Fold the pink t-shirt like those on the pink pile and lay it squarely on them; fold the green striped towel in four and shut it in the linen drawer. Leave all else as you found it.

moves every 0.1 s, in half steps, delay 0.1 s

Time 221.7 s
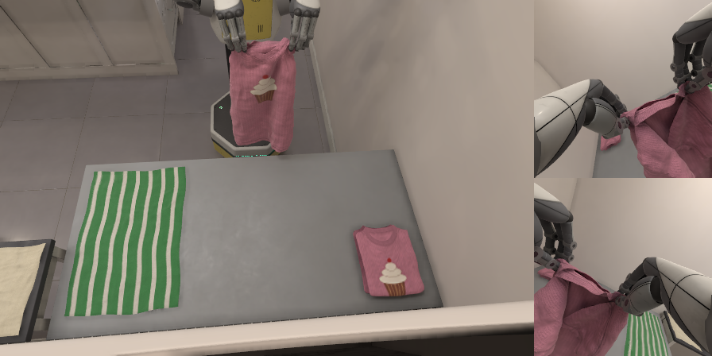C564 R486638418518593467506466406000t518548632i523563637m506559635r489553631e390602489 L522638421487593465494534594000t519450631i523435636m506439635r489444631e598606513

Rt503528485 Lt502476487
Rt503528485 Lt502476487
Rt503528485 Lt502476487
Rt503528485 Lt502476487
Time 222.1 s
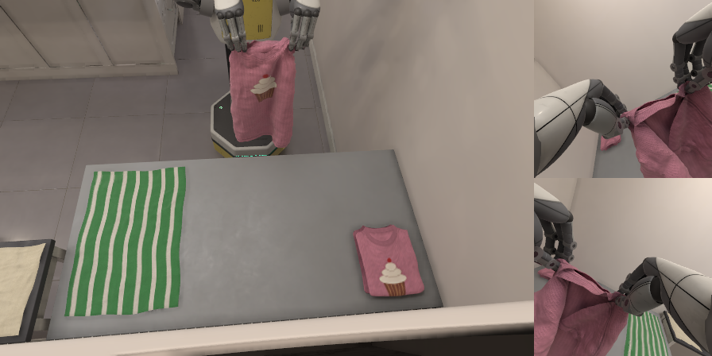C564 R486638418518593467506466406000t518548632i523563637m506559635r489553631e390602489 L522638421487593465494534594000t519450631i523435636m506439635r489444631e598606513

Rt503528485 Lt502476487
Rt503528485 Lt502476487
Rt503528485 Lt502476487
Rt503528485 Lt502476487
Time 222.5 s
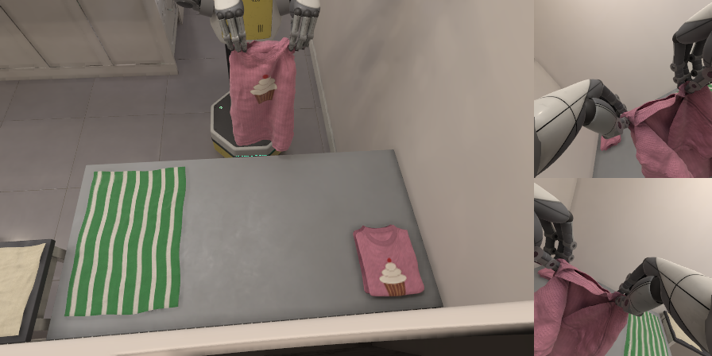C564 R486638418518593467506466406000t518548632i523563637m506559635r489553631e390602489 L522638421487593465494534594000t519450631i523435636m506439635r489444631e598606513

Rt503528485 Lt502476487
Rt503528485 Lt502476487
Rt503528485 Lt502476487
Rt503528485 Lt502476487
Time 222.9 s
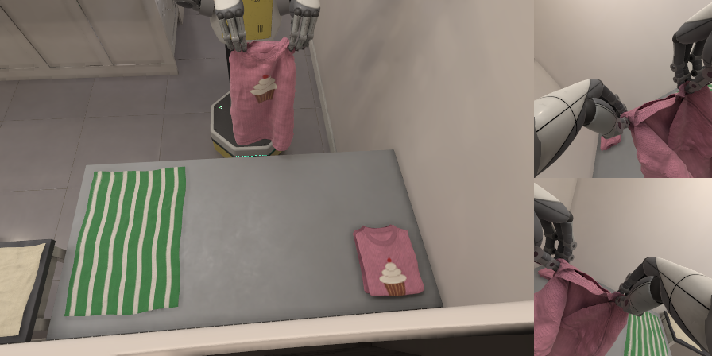C564 R486638418518593467506466406000t518548632i523563637m506559635r489553631e390602489 L522638421487593465494534594000t519450631i523435636m506439635r489444631e598606513

Rt503528485 Lt502476487
Rt503528485 Lt502476487
Rt503528485 Lt502476487
Rt503528485 Lt502476487
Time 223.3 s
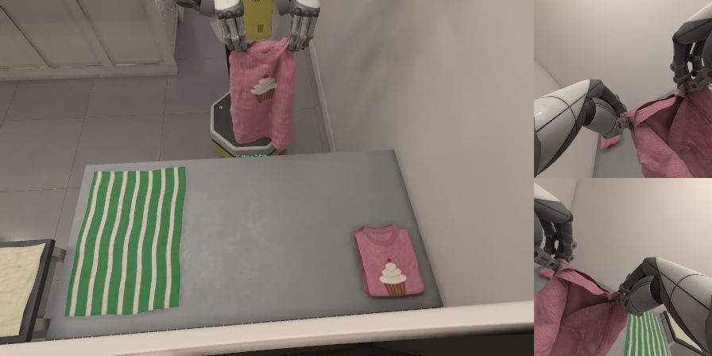C564 R486638418518593467506466406000t518548632i523563637m506559635r489553631e390602489 L522638421487593465494534594000t519450631i523435636m506439635r489444631e598606513

Rt503528485 Lt502476487
Rt503528485 Lt502476487
Rt503528485 Lt502476487
Rt503528485 Lt502476487
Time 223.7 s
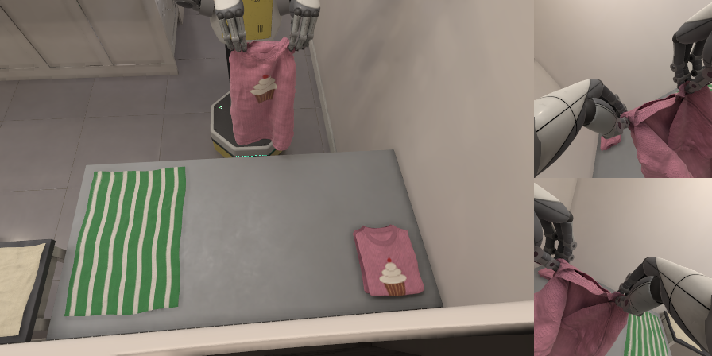C564 R486638418518593467506466406000t518548632i523563637m506559635r489553631e390602489 L522638421487593465494534594000t519450631i523435636m506439635r489444631e598606513

Rt503528485 Lt502476487
R499500503t503528485 L499500503t502476487
R498510504t503528485 L498510504t502476487
R499520505t503528485 L499520505t502476487
R499528505t503528485 L499526505t502476487
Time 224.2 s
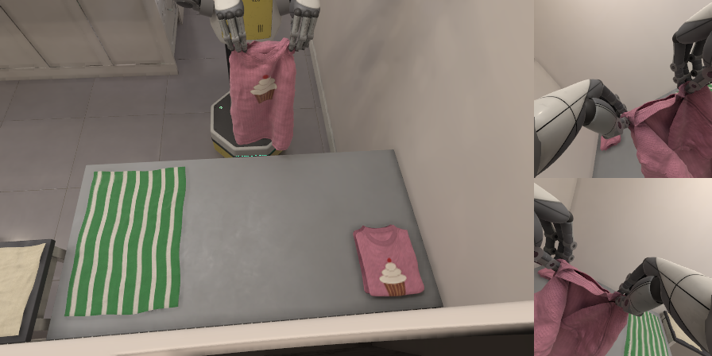C564 R486639418518593467506466406000t518548632i523563637m506559635r489553631e390602489 L522639421487593465494534594000t519450631i523435636m506439635r489444631e599606513

R499530505t503528485 L500530507503500501500t502476487
R499532505503500501500t503528485 L500532507t502476487
R499534505t503528485 L497534507t502476487
R500536507t503528485 L497536507t502476487
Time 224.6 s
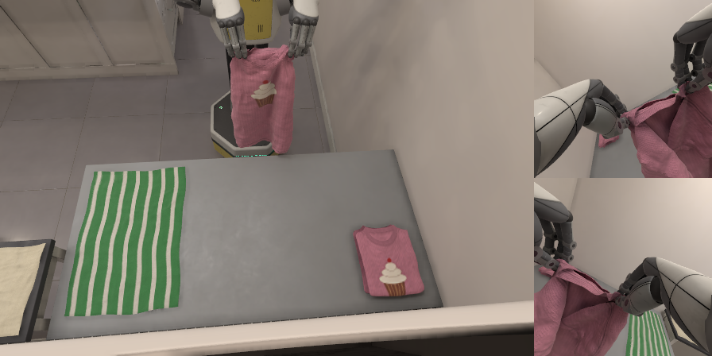C564 R486645419518593468506466406000t518548632i523563637m506559635r489553631e389604487 L522645422487593466494533594000t519450631i523435636m506439635r489444631e600608512

R499538505t503528485e500508488 L499538505t502476487
R498540504t503528485 L500540504503500501500t502476487
R498544504503500501500t503528485 L499542503t502476487e498504489
R499546503t503528485 L499546503t502476487e497504490
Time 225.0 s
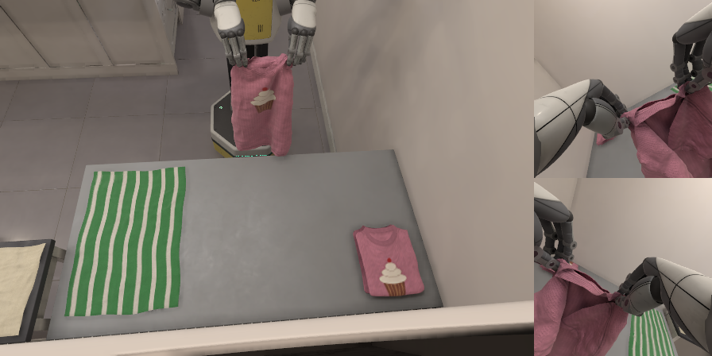C564 R486653420518593468506467406000t518548632i523563637m506559635r489553631e389605485 L522653422487593467494533594000t519450631i523435636m506439635r489444631e600609511

R499546503t503528485 L499548503t502476487
R499548503502500499500t503528485 L498550504503500501500t502476487
R499552503t503528485 L498550504t502476487
R498554501503500501500t503528485 L498552501t502476487
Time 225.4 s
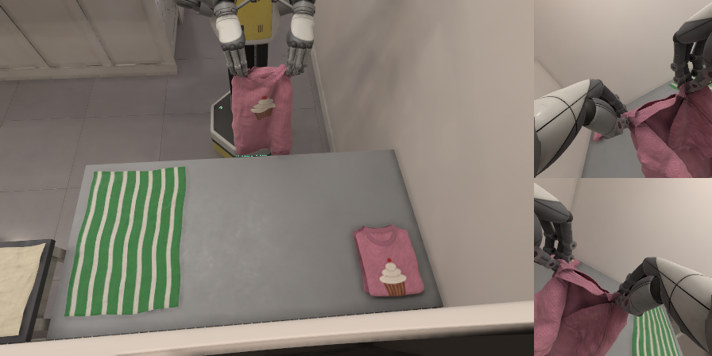C564 R486663420518594470506468405000t518548632i523563637m506559635r489553631e389609481 L522664422486594468494532595000t519450631i523435636m506439635r489444631e600610509

R498556501t503528485e506520475 L500554500502500499500t502476487
R499556503t503528485e506520475 L499554503t502476487
R499556503502500499500t503528485e507524473 L500556504503500501500t502476487
R499558503t503528485 L498556504t502476487
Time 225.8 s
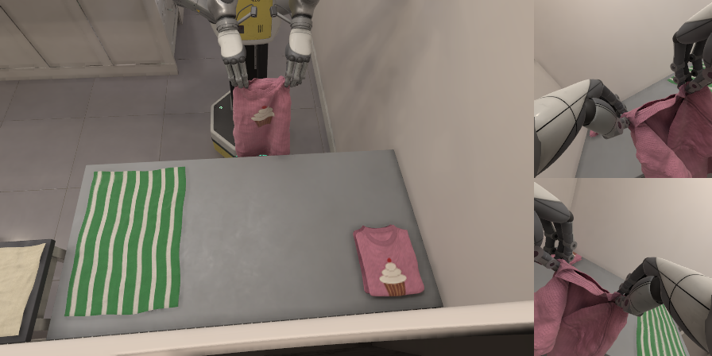C564 R486675420518594471507469405000t518548632i523563637m506559635r489553631e390613476 L522675422487594469494530595000t519450631i523435636m506439635r489444631e600612505

R498558501t503528485 L498558501t502476487
R498560501t503528485 L498560501t502476487e490512471
R498560501t503528485 L499560503t502476487e488512470
R498560501t503528485 L499560503t502476487e489516467
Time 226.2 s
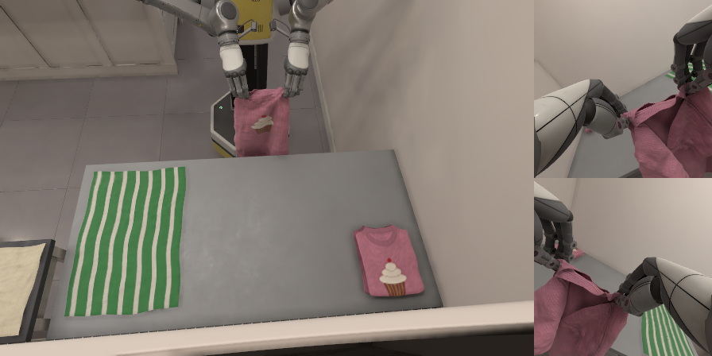C564 R486687420518594472506470405000t518548632i523563637m506559635r489553631e391619470 L522687422486594470493529595000t519450631i523435636m506439635r489444631e599615500

R500562500t503528485 L500562500t502476487
R501566497t503528485e512542467 L500566496t502476487
R500566493t503528485e512542467 L499564494t502476487
R499562491t503528485 L500562493t502476487
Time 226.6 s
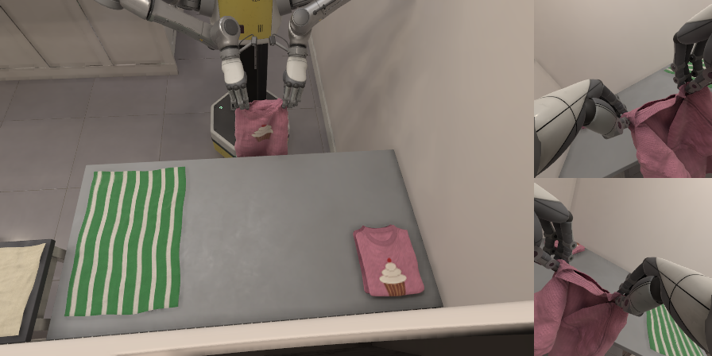C564 R486700419518594472506470405000t518548632i523563637m506559635r489553631e393627463 L522701421486594470493529595000t519450631i523435636m506439635r489444631e597619493

R500558488t503528485 L501556490t502476487
R501552486t503528485 L501550486t502476487
R500544481t503528485 L500542481t502476487
R501538474t503528485e508532483 L501538471t502476487
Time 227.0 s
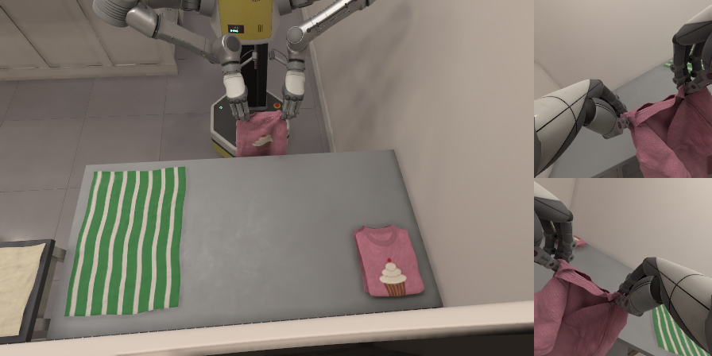C564 R487713416518594472506470405000t518548632i523563637m506559635r489553631e395636457 L522713419486594470493529595000t519450631i523435636m506439635r489444631e595625485

R501534464497500499500t503528485e511530484 L501534464497500499500t502476487
R502530454495500499500t503528485 L502530454495500499500t502476487
R503526447495500499500t503528485 L504526449493500500500t502476487e484526470
R503520447495500499500t503528485 L503520447493500500500t502476487
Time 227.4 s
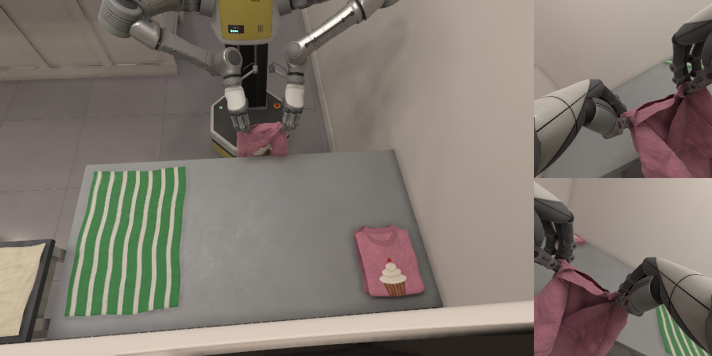C564 R487720409518594470506469405000t518548632i523563637m506559635r489553631e396642454 L523720411486594469494531595000t519450631i523435636m506439635r489444631e593631480

R502512450493500500500t503528485 L502512450t502476487
R501506452t503528485e508520490 L502506454496500500500t502476487
R501504455496500500500t503528485e511516491 L503504456494500501500t502476487
R503504458495500499500t503528485e511516491 L505504457493500500500t502476487
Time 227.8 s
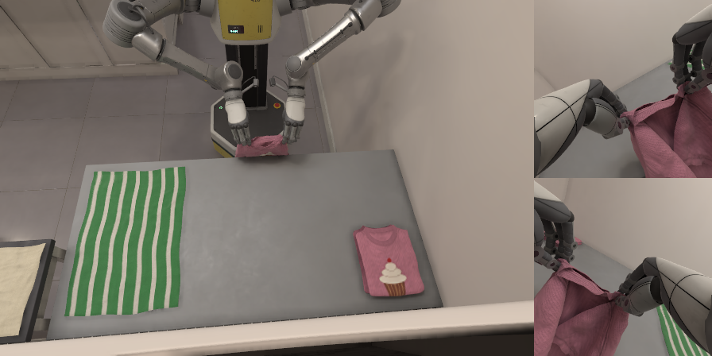C564 R488724397518593467506466406000t518548632i523563637m506559635r489553631e398647452 L523724400487593466494534594000t519450631i523435636m506439635r489444631e591635475

R503502458495500499500t503528485 L503502458t502476487
R501502460t503528485 L501502460496500500500t502476487
R500500462496500500500t503528485 L502500461496500500500t502476487
R501500464495500499500t503528485 L501500464496500500500t502476487
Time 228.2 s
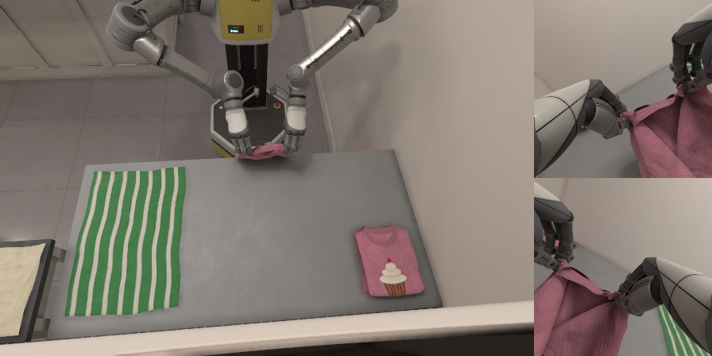C564 R488725388518592465506463407000t518548632i523563637m506559635r489553631e399650450 L524725391487592463494537593000t519450631i523435636m506439635r489444631e589638472

R503500466t503528485e512514493 L501498467496500500500t502476487
R501500467497500499500t503528485 L502498468496500500500t502476487
R500498469497500499500t503528485 L503498470t502476487
R502496473497500499500t503528485 L502498473497500499500t502476487
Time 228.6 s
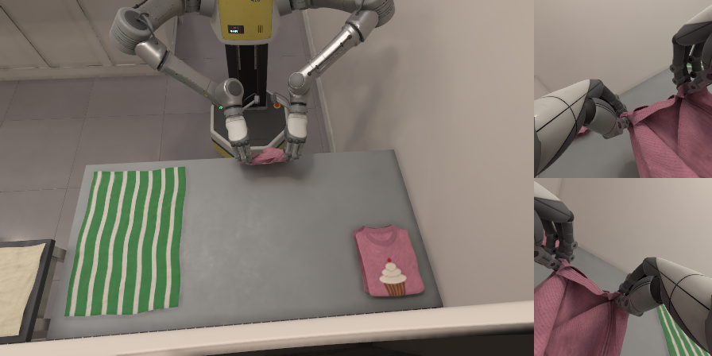C564 R489726380518591463506461408000t518548632i523563637m506559635r489553631e401652449 L524725383487591461494539592000t519450631i523435636m506439635r489444631e587640470

R500498477496500500500t503528485 L500498477497500499500t502476487
R500498488t503528485 L499498487497500499500t502476487
Rt503528485 Lt502476487
Rt503528485 Lt502476487
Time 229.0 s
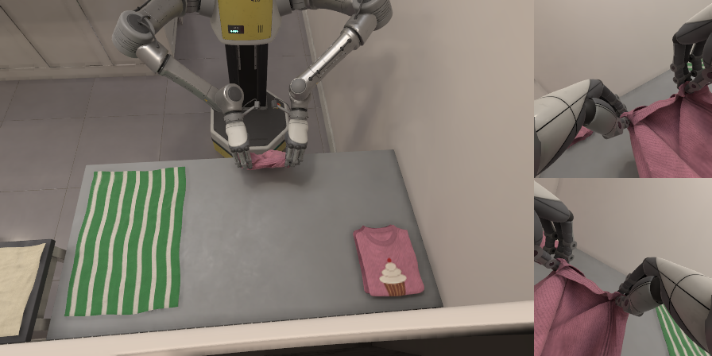C564 R489726375518590461507459409000t518548632i523563637m506559635r489553631e402654448 L525726378487591460494540591000t519450631i523435636m506439635r489444631e586641468

R499498503t503528485 Lt502476487
Rt503528485 L501498502t502476487
Rt503528485 Lt502476487
Rt503528485 Lt502476487
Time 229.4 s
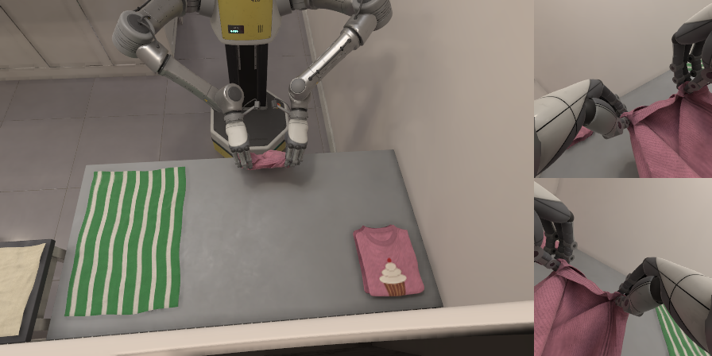C564 R489725375518590461507459409000t518548632i523563637m506559635r489553631e402654448 L525726378487590459494540591000t519450631i523435636m506439635r489444631e586641468

Rt503528485 Lt502476487
Rt503528485 Lt502476487
Rt503528485 Lt502476487
Rt503528485 Lt502476487
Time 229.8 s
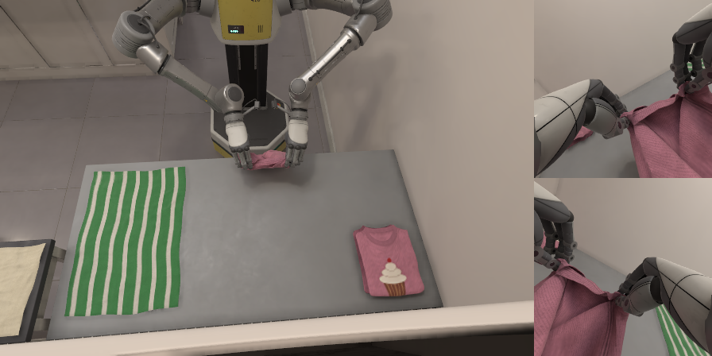C564 R489725375518590461507459409000t518548632i523563637m506559635r489553631e402654448 L525726378487590459494540591000t519450631i523435636m506439635r489444631e586641468

Rt503528485 Lt502476487
Rt503528485 Lt502476487
Rt503528485 Lt502476487 B505500500
Rt503528485 Lt502476487 B514500500
Rt503528485 Lt502476487 B526500500
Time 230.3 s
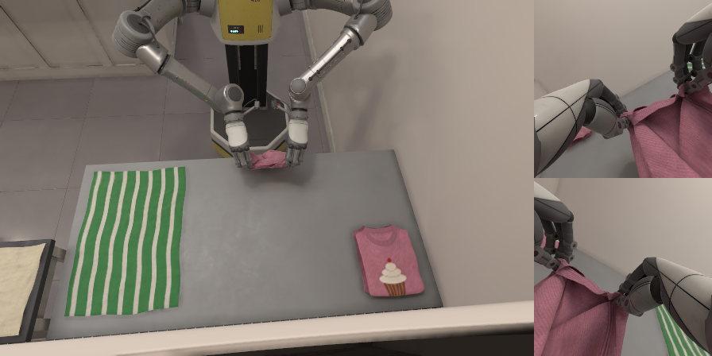C564 R489725375518590461507459409000t518548632i523563637m506559635r489553631e402654448 L525725377487590459494541591000t519450631i523435636m506439635r489444631e586641468

Rt503528485 Lt502476487 B535500500
Rt503528485 Lt502476487 B542500500
Rt503528485 Lt502476487 B546500501
Rt503528485 L499494505t502476487 B548500501
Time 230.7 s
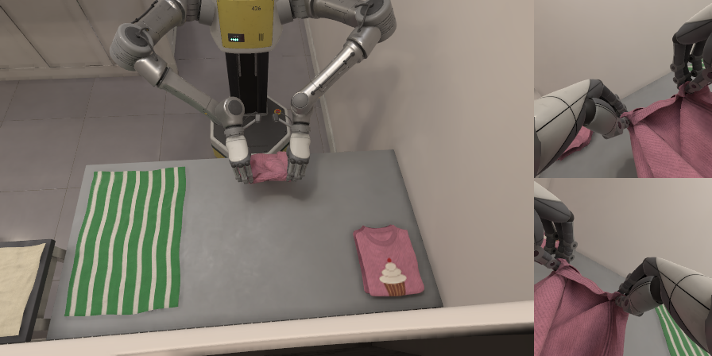C564 R490726359518590461507459409000t518548632i523563637m506559635r489553631e403655435 L526726362487590459494540591000t519450631i523435636m506439635r489444631e586642455

Rt503528485 Lt502476487 B547500501
Rt503528485 Lt502476487 B544500500
Rt503528485 Lt502476487 B538500500
Rt503528485 Lt502476487 B530500500
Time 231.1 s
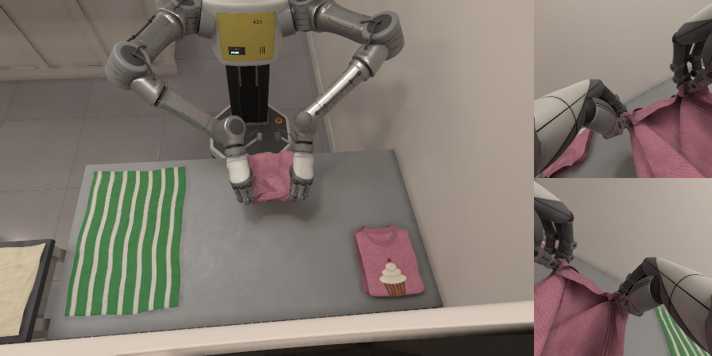C564 R492726341518590461507459409000t518548632i523563637m506559635r489553631e404654416 L527726343487590459494540591000t519450631i523435636m506439635r489444631e588641436

Rt503528485 Lt502476487 B520500500
Rt503528485 Lt502476487
Rt503528485 Lt502476487
Rt503528485 Lt502476487
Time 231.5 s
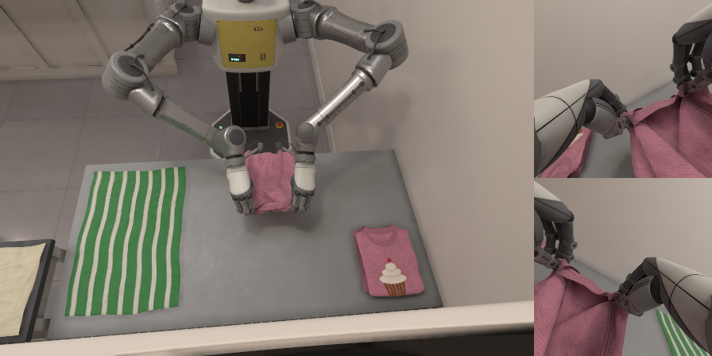C564 R492726334518590461507459409000t518548632i523563637m506559635r489553631e405654407 L528726336487590459494540591000t519450631i523435636m506439635r489444631e589641427

Rt503528485 Lt502476487
Rt503528485 Lt502476487
Rt503528485 Lt502476487
Rt503528485 Lt502476487
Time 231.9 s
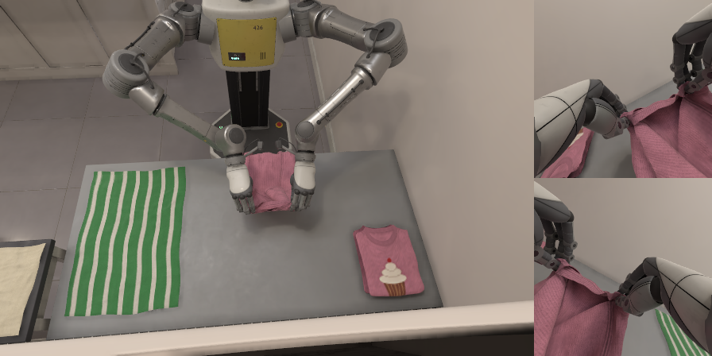C564 R492726334518590461507459409000t518548632i523563637m506559635r489553631e405654407 L528726337487590459494540591000t519450631i523435636m506439635r489444631e588641427

Rt503528485 Lt502476487
Rt503528485 Lt502476487
Rt503528485 Lt502476487
Rt503528485 Lt502476487
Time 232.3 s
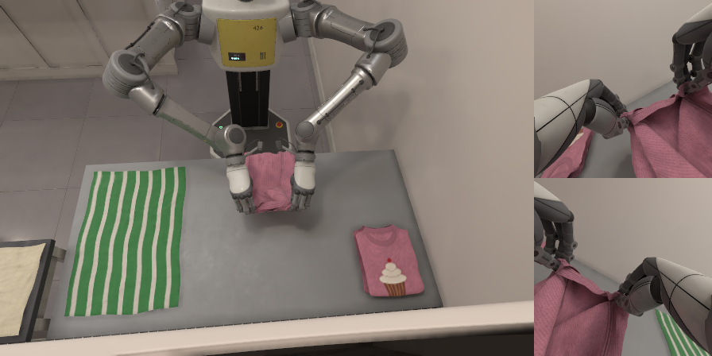C564 R492725334518590461507459409000t518548632i523563637m506559635r489553631e405654407 L528725337487590459494540591000t519450631i523435636m506439635r489444631e589641427

Rt503528485 Lt502476487
Rt503528485 Lt502476487
Rt503528485 Lt502476487
Rt503528485 Lt502476487
Rt503528485 Lt502476487
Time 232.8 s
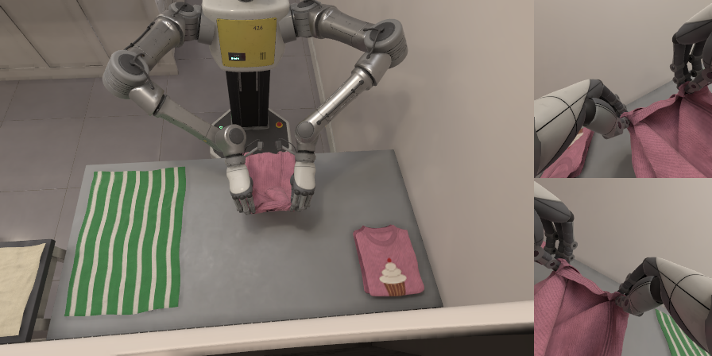C564 R492725334518590461507459409000t518548632i523563637m506559635r489553631e405654407 L528726337487590459494540591000t519450631i523435636m506439635r489444631e589641427

R500502496t503528485 L501502497t502476487
R499506491t503528485 L501506490t502476487
R500510484t503528485 L501510483t502476487
R501512478t503528485 L501512478t502476487
R501516474t503528485 L502516476t502476487
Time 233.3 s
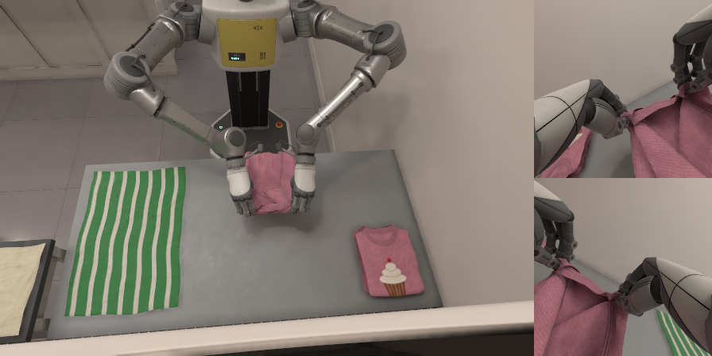C564 R492727332518590461507459409000t518548632i523563637m506559635r489553631e406656406 L528727335487590459494540591000t519450631i523435636m506439635r489444631e588643426

R501520471502500499500t503528485 L501520471500500500500t502476487
R502524468t503528485e520526490 L502524468503500501500t502476487
R503526466502502499500t503528485 L503526466t502476487
R500530465503502501500t503528485 L503530466t502476487
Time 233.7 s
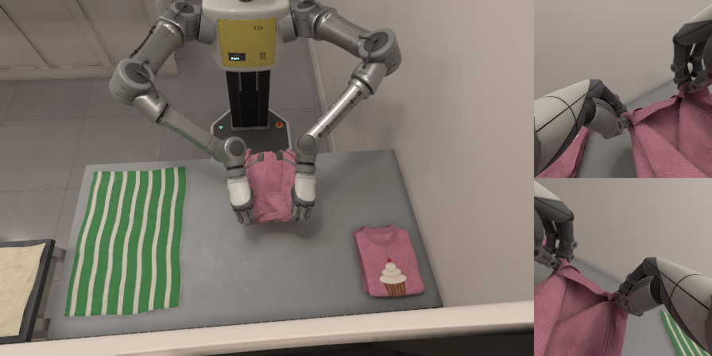C564 R493731326519591462507460408000t518548632i523563637m506559635r489553631e408660405 L529731328487591460494539592000t519450631i523435636m506439635r489444631e585646423

R501532467504500500500t503528485 L503532466502500499500t502476487
R501532467504500500500t503528485 L504534467503500501500t502476487
R502534468504500500500t503528485 L502532468504500500500t502476487
R500534469504500500500t503528485e534528491 L503534470505500501500t502476487
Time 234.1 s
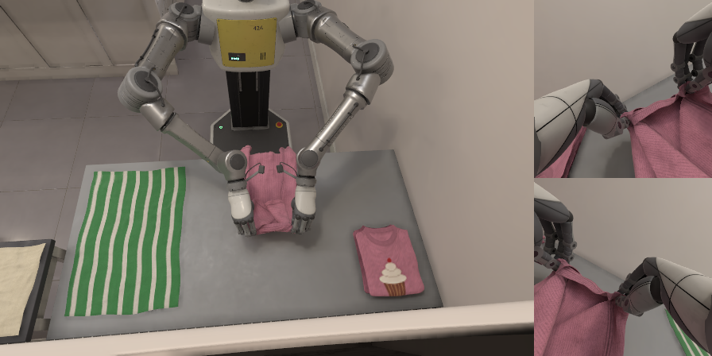C564 R493738318518592465506463407000t518548632i523563637m506559635r489553631e412666403 L529738321487592462494537593000t519450631i523435636m506439635r489444631e580652419

R502534473504500500500t503528485e533530492 L501534471505500501500t502476487
R501532474505502501500t503528485 L502534476505500501500t502476487
R501532478507500500500t503528485 L501530478507500500500t502476487
R500528481507500500500t503528485 L501530483507500500500t502476487
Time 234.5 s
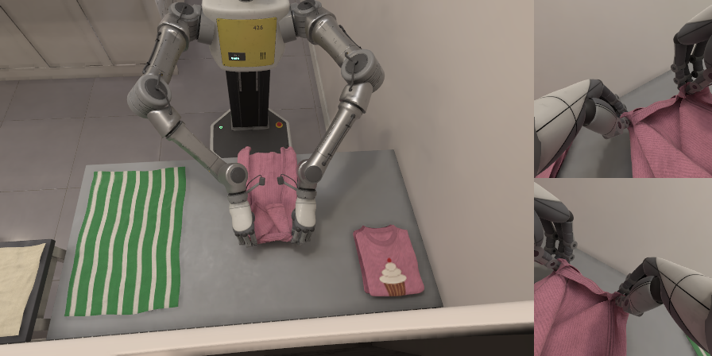C564 R494746312518593469506467406000t518548632i523563637m506559635r489553631e418671402 L530746315486593466493533594000t519450631i523435636m506439635r489444631e574657416

R500524484505500501500t503528485 L500524484504500500500t502476487
R500520488t503528485 L500520488504500500500t502476487e480532491
R500514493503500501500t503528485 L500514493t502476487e491532494
R499506498t503528485 L502506499t502476487
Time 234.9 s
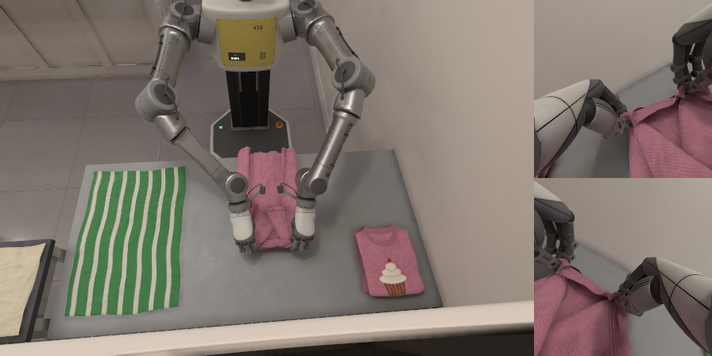C564 R494752308518595473507471404000t518548632i523563637m506559635r489553631e422675401 L530752311487595471493528596000t519450631i523435636m506439635r489444631e568661413

R500498500t503528485 L499500503t502476487
Rt503528485 L499500505500500500500t502476487
Rt503528485 Lt502476487
Rt503528485 Lt502476487
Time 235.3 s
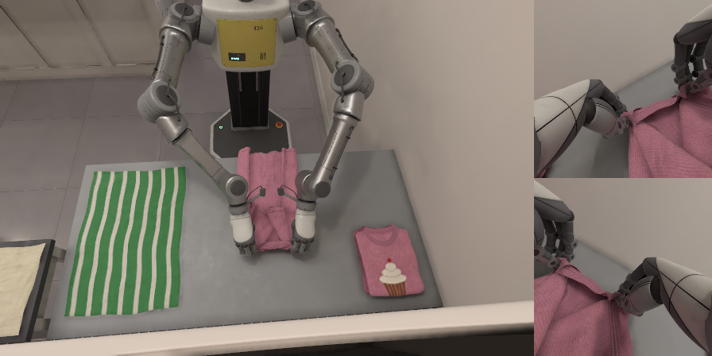C564 R494753308517595474507472404000t518548632i523563637m506559635r489553631e423676401 L530753310486595471493528596000t519450631i523435636m506439635r489444631e568663413

Rt503528485 Lt502476487
Rt503528485 L500498507t502476487
R500498504t503528485 Lt502476487
Rt503528485 Lt502476487
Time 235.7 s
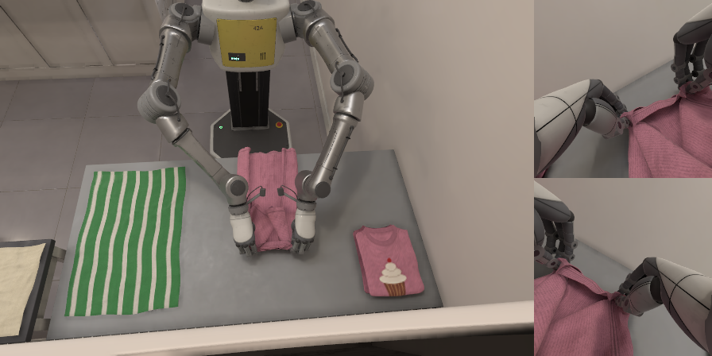C564 R494753308517595474507472404000t518548632i523563637m506559635r489553631e423676401 L530753310486595472493528596000t519450631i523435636m506439635r489444631e568663413

Rt503528485 Lt502476487
Rt503528485 Lt502476487
Rt503528485 Lt502476487
Rt503528485 Lt502476487
Rt503528485 Lt502476487
R500504500503500501500t503528485 L499504503503500501500t502476487
R500510496507500500500t503528485 L499510498507500500500t502476487
R500512493510500501500t503528485 L499512494510500501500t502476487
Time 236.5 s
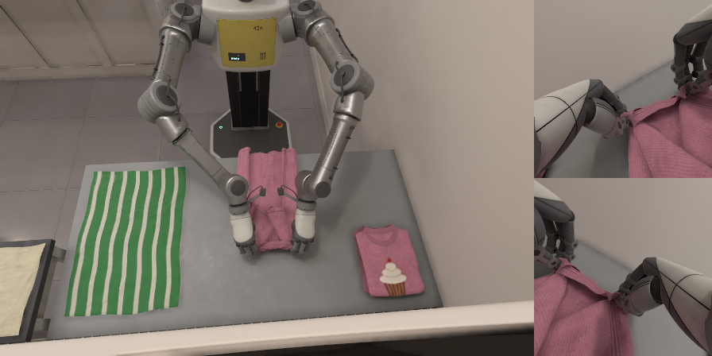C564 R494753308517595474507473404000t518548632i523563637m506559635r489553631e423676401 L530753310486595472493527596000t519450631i523435636m506439635r489444631e568663413

R499510491510502501500t503528485 L501510495510500501500t502476487
R499508491t502523488i499479491m499492495r500502501 L503506493t501481490i499520492m500508495r500499500
R500502488t500510496i500486495m500495498r500504500 L502504492t500494498i500513496m501505498r500497500
R498500485500500500500t499494501i501498498m500502499r500508500 L499500487t498510503i501502499m501497500r500492500
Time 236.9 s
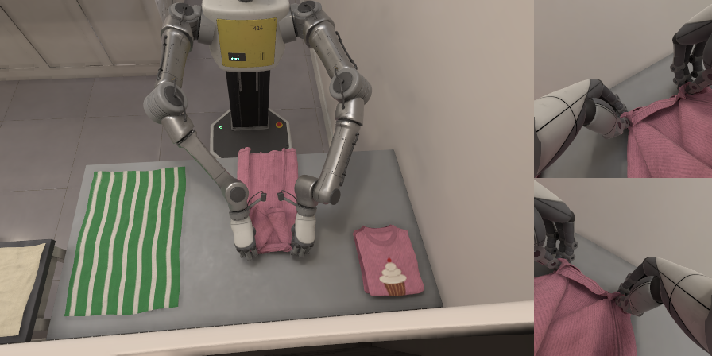C564 R495756306517597480507479402000t518548632i524563636m506559635r489553631e428676401 L530756308486597478493521598000t519450631i524435636m506439635r489444631e569670412

R500500481t499492502i499499499m501501500r500506500e535512500 L499498482t498511503m501499500r500495500
R500498477t498490502i499501499m500504500r500507500e539514499 L499498479t498513502i500499499m500496499r500494500
R502494476i500501500m500502500r500503500e538522500 L500496477t499508501i499500500m500499500r500499500
R501492478t499492500i500504500m500505500r500505500e532526502 L501492478t499506500i500497500m500497500r500496500
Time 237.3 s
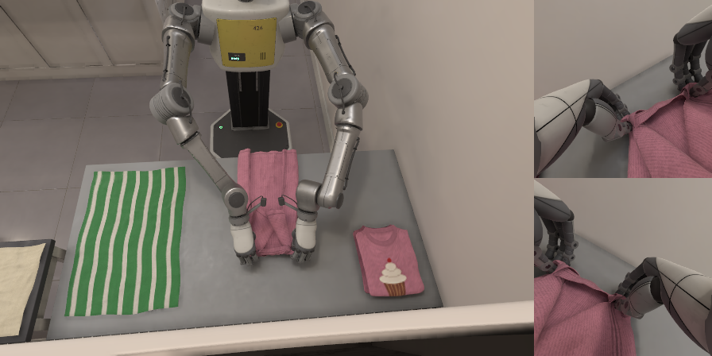C564 R495756301517597481507479402005t517540634i525561635m507561635r489561631e433677401 L530756304486597479493521598009t517462634i525437635m507437635r489437631e569676412

R500488484t498490500i500507500m500506500r500507500e528516504 L501486483t499505500i500494500m500495500r500494500
R499490491t498489499i500509500m500509500r500510500 L499488494t499506500i500491500m500491500r500491500
Ri500510500m500510500r500511500 Lt499508500i500490500m500490500r500490500
R499496505t499493500i500511500m500511500r500511500 Lt498510499i500490500m500489500r500489500
